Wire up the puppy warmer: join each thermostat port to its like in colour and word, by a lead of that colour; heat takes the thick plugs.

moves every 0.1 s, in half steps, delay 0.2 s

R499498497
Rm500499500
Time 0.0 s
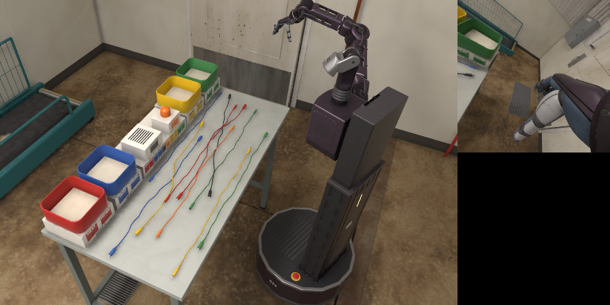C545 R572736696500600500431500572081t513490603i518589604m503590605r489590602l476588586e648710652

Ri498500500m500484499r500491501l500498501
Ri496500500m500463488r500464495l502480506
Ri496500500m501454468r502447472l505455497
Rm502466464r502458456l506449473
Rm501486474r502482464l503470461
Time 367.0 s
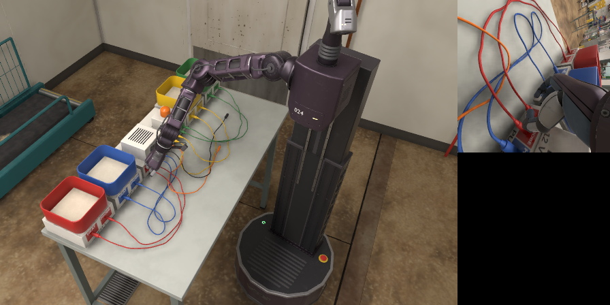C545 R433803531476590536459525412015t514520590i514559591m505537562r492534555l482533550e484715577

hold
R505492498
R510484498
R523476501500504504500
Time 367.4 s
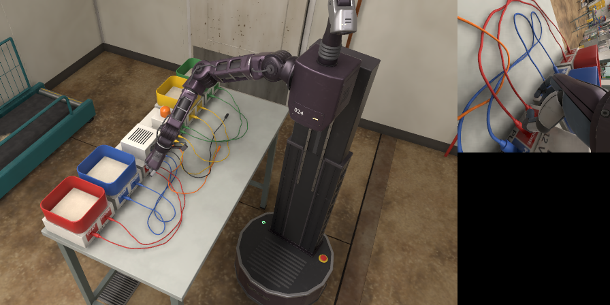C545 R433802531476590536459524412015t514520590i514559591m505537562r492534555l482533550e484716577

R539474510502508510500
R564484529504516517500
R581496544507524525500
R597508558509530532500
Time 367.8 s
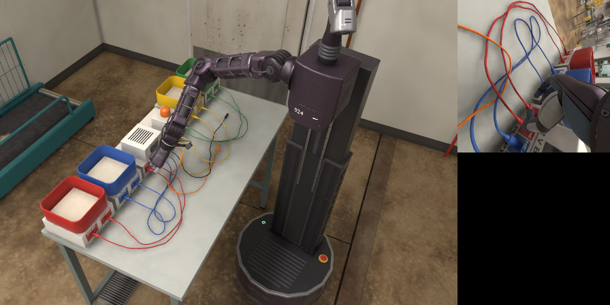C545 R440798533473588539453523415015t514520590i514559591m505537562r492534555l482533550e485711583

R603514564511534535500
R604516573513538536500
R599516575515538532500
R583512567514534523500
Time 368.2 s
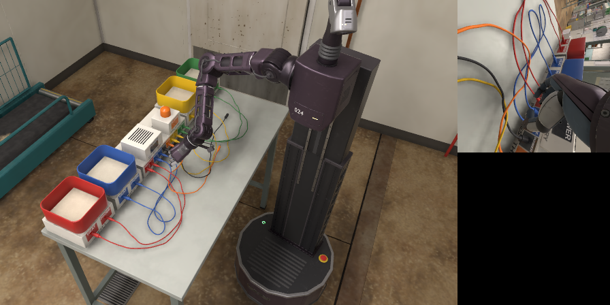C545 R459800546464578551432515429015t514520590i514559591m505537562r492534555l482533550e492715590

R563510547509526515500e569552531
R549508540507522509500e615566545
R546506547509522510500e644570549
R555504566510528513500e667566536
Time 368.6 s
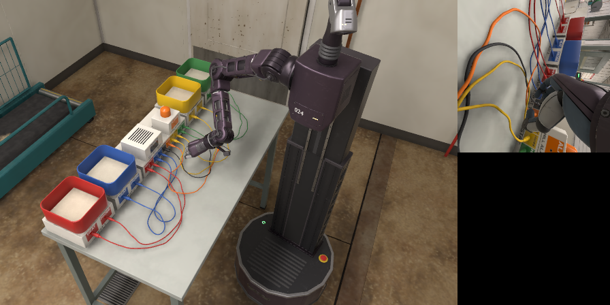C545 R472802557466571562418510444015t514520590i514559591m505537562r492534555l482533550e506726596

R570504583512536514500e679556522
R578504599510542513500e682538510
R575500607507546509500e669520499
R564496611501546507500e654506488
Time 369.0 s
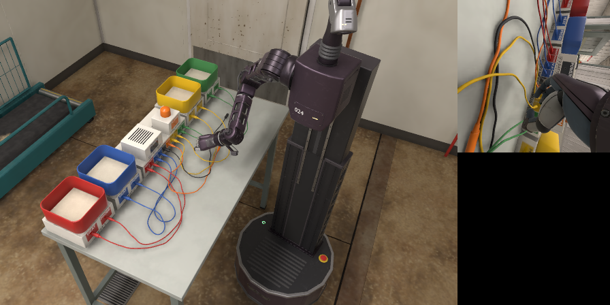C545 R484802573477564573406506465015t514520590i514559591m505537562r492534555l482533550e540736602

R556494616496544505500e634494484
R549494618490542504500e596480494
R542498613488540504500e554470510
R534504605485538505500e521462524
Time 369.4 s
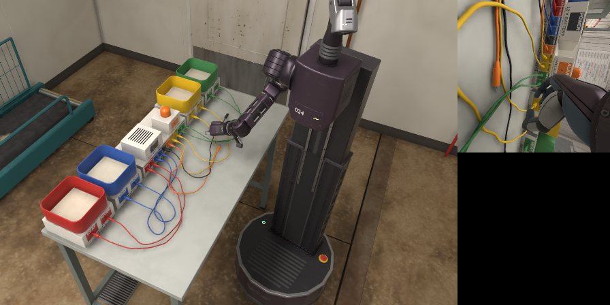C545 R497801596498565576400502495015t514520590i514559591m505537562r492534555l482533550e566735600

R528512596485534505500e507466525
R521518591483532504500e502472520
R519520586483530504500e500480515
R517520580482528506500
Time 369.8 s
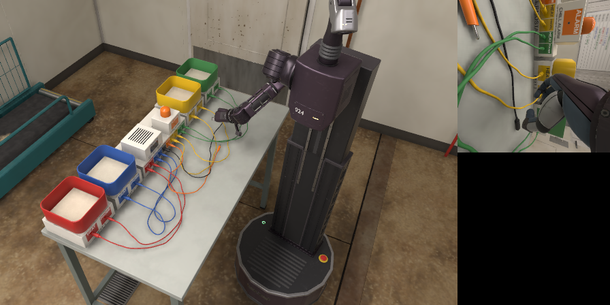C545 R503804616513573567402501519015t514520590i514559591m505537562r492534555l482533550e569729604

R514520575484524507500
R512516559487518505500
R507508540492512503500
R505504519495508502500
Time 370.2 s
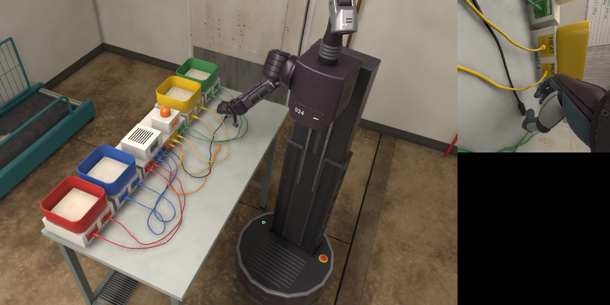C545 R506808631521581555406500535015t514520590i514559591m505537562r492534555l482533550e569726606

hold
hold
hold
R499498497
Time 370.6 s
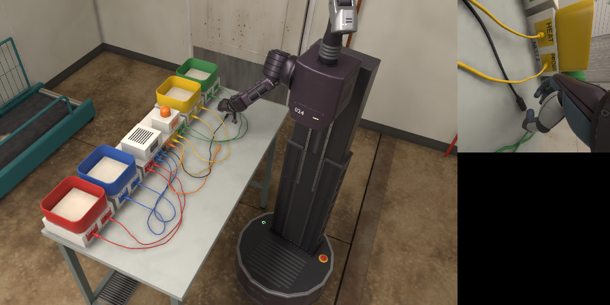C545 R507809634522582553408500538015t514520590i514559591m505537562r492534555l482533550e569726606

Rt500502500i500498500
R499510497502498501500t501504500i501495500
R497526497503496499500
R498536495t500503500i500495500
R497536497t500502500i500495500
R499524497t500502500i500495500
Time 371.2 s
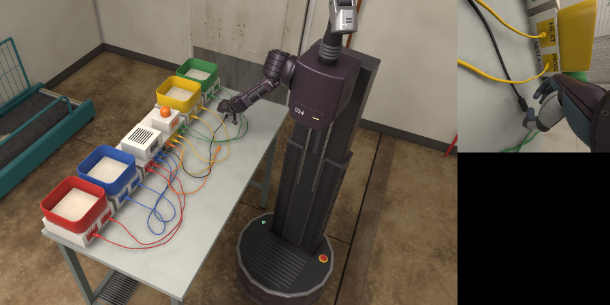C545 R507812634521582554407500537010t515524590i515554591m505537562r492534555l482533550e567729605

R501512498t500497500i501495500
Ri501495500
R502502496
Ri500496500
